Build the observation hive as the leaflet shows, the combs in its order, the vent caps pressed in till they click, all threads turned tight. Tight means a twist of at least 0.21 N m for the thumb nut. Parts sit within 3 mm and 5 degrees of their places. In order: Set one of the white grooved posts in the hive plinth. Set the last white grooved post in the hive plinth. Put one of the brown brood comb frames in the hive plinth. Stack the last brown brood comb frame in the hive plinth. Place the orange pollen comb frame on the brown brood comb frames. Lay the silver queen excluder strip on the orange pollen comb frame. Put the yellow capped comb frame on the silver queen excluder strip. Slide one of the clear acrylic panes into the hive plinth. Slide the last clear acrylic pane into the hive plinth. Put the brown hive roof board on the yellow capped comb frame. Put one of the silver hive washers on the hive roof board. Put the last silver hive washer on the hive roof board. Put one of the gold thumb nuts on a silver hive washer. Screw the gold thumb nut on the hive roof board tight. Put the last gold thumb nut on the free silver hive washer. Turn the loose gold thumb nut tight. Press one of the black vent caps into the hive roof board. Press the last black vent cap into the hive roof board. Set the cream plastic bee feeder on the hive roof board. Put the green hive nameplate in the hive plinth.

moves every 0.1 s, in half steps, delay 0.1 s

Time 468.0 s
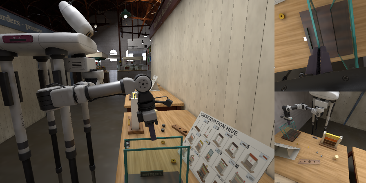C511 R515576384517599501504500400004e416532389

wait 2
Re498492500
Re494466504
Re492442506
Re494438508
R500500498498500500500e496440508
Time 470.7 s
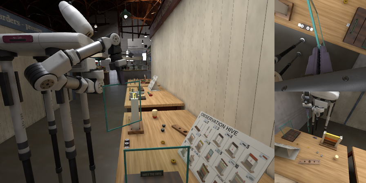C511 R477527455515598512562500422004e413511392

R455468620502468500500e606458496
R459468623504468500500e600434514
R461468623504468500500e599420530
R465468623502466500500e626420545
R471466623502466500500e660428564
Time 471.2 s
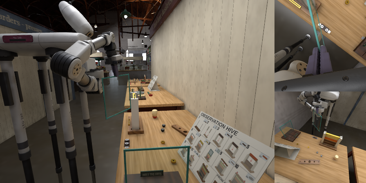C511 R466519487511598516582500443004e442494397

R475466623504468500500e647428582
R480468617504470500500e623432595
R482472603502472500500e589440589
R487474590502476500500e591462591
R489476584504478500500e616488606
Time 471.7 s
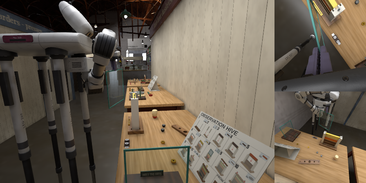C511 R460512514507598519594500466004e469479416

R491476588502476500500e625502627
R488476594502476500500e607504638
R488474600502474500500e585506643
R494468610502470500500e566508649
R518470605502472500500e557524636
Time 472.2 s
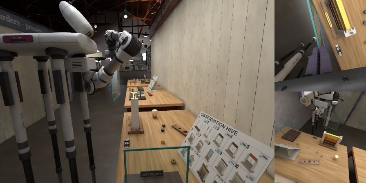C511 R457505538503598521599500488004e497477450

R559480578502480500500e551544594
R586490545502490500500e538546541
R587496519
R572498505
R554498500
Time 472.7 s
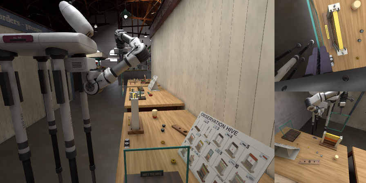C511 R474501556499597522600500504004e509487470

R534498499
R516498499
hold
hold
R518500505500498500500
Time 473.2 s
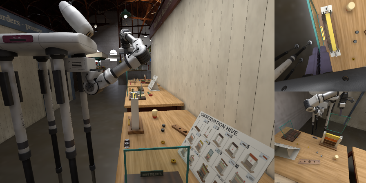C511 R480501556499597523600500503004e509488469

R538504507500498498500
R548506506
R548504502
R546502500
R546504502
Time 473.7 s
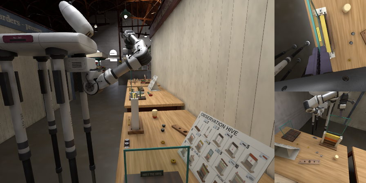C511 R490502557500597522600499505004e511491468

R540504501
R532502501
R516502501
R504502500
R500502500
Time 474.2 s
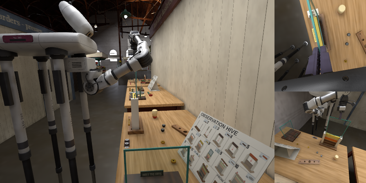C511 R498503557500597523600499504004e512493468

R500504500
R500504500
R500502500
R498504500
R498508498
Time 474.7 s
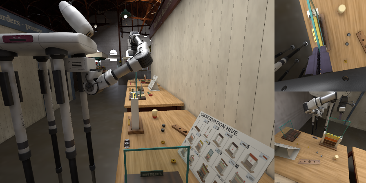C511 R498504558500597523600499504004e512494468

R500510496
R500508496
R500506496
R500506496
R500508496
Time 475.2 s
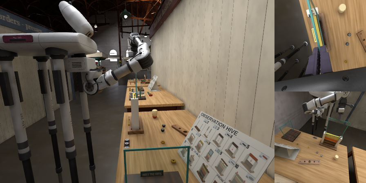C511 R498507557500597523600499504004e512495466

R500510500
R500510506496500500500
R499510514494500500500
R499512518492500500500e503500528
R497514518492500500500
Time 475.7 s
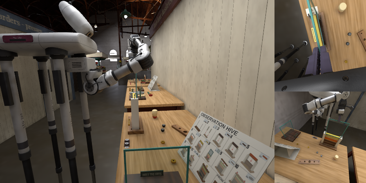C511 R498510558500598520600499504004e513496469

hold
R500500504
hold
hold
R500524500
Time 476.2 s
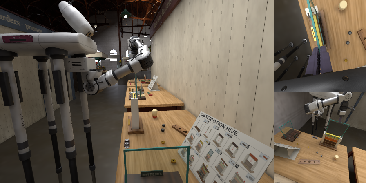C511 R498512560500599517600499504004e513496471

R500550500
R500570498
R500582498
R500588500
R500588500
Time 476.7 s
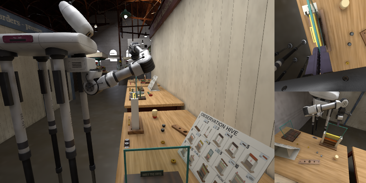C511 R498526560500598517600499504004e516503468

R500586498
R498586498
R498588498
R500586500e510550494
R500578500
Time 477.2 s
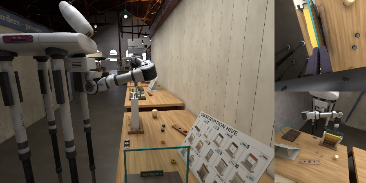C511 R498553560500598518600499504004e519517464

R500568500
R500550498
R500532498
R500522500
R500516500
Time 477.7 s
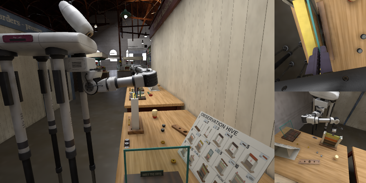C511 R498568560500598517600500504004e520524463

R500508500
hold
hold
R500498500
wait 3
R500500500500500500510
hold
hold
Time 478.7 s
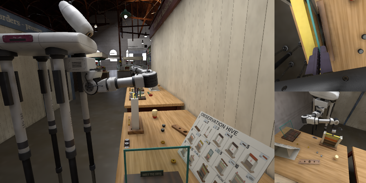C511 R498570560500599517600500504004e520524463

hold
hold
hold
R500478498
R502456490500502500504
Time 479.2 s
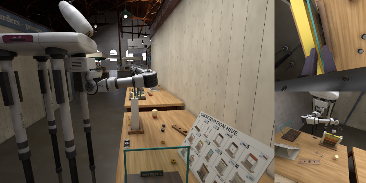C511 R498569560499599517600500504014e520524463

R514458452500510500500
R525474411500520500507
R534486383500526500500
R537492373500528502511e451516370
R537494371500530502500e439522372
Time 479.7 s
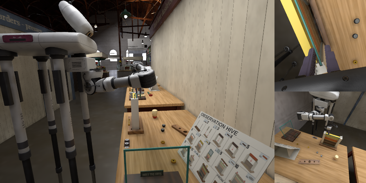C511 R505561537503598517599500486025e512522438

R537494371500530500503e428520381
R537496369498528500500e420522389
R537494369498528500504
R537494369498530500500
R535494369500530500500
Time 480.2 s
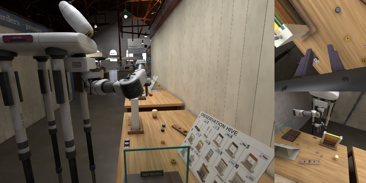C511 R515559502507598516592500460032e489528409

R531496369500528502500e397512426
R527496369498530502505e390484436
R523494367498530500500e390486446
R519494367498530500500e401508458
R515492366500530500500e401502466
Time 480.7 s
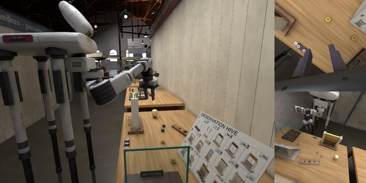C511 R521558470511598514579500438037e466529394

R511494366500532500503e397476474
R505494364498532500500e403480480
R501492364498532500500
R499494366498532500500
R495496366498532500500
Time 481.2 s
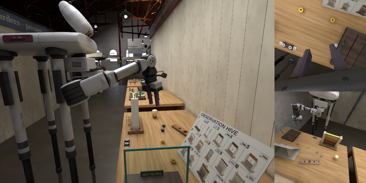C511 R523556430514598510555501416040e437527388

R489494367498532500500
R485494367500532500500
R485494367500532500500e450474504
R485494367498532500500e458462506
R485492371498532500500e472474505
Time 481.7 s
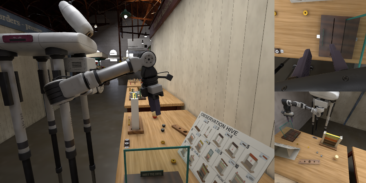C511 R519554394517598506528501404040e423524388

R485494377498530500500e488492502
R488496393498524500500
R489498414498520500500
R494498440498516500500
R497498460500510500500
